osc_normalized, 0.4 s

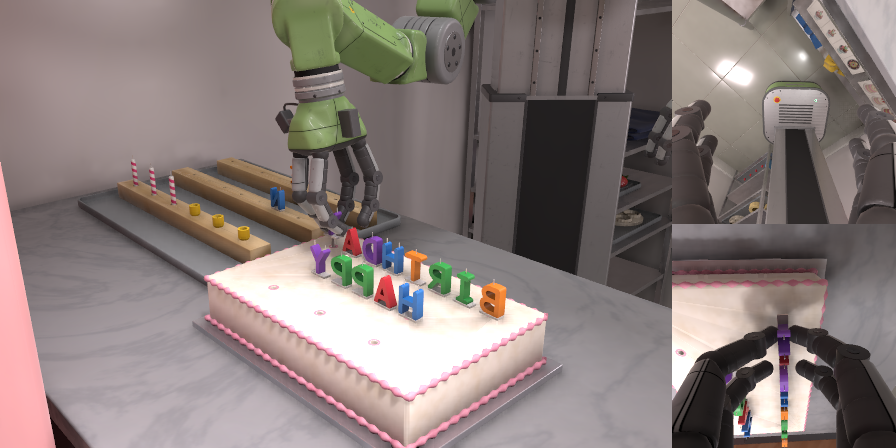R 506 -409 110, 9 15 -98, -71 71 4, 5, tips 18 -11 147, 18 11 147, -18 19 147, -18 -19 147. L 378 87 159, 0 0 -100, 0 -100 0, 126, tips 18 74 147, 18 -74 147, -18 -74 147, -18 74 147. Base. Camera 1308 -376 414, -93 -5 -36, -4 100 -1

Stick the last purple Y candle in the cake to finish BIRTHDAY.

[-0.003, 0.002, -0.060, 0.000, 0.000, 0.000, 1.00, 0.000, 0.000, 0.000, 0.000, 0.000, 0.000, 0.000, 0.000, 0.000, 0.000, 0.000, 0.000, 0.000, 0.000, 0.000, 0.000, 0.000, 0.000, -1.00, 0.000, 0.000, 0.000, 0.000, 0.000, 0.000, 0.000, 0.000, 0.000, 0.000, 0.000, 0.000, 0.000, 0.000, 0.000]
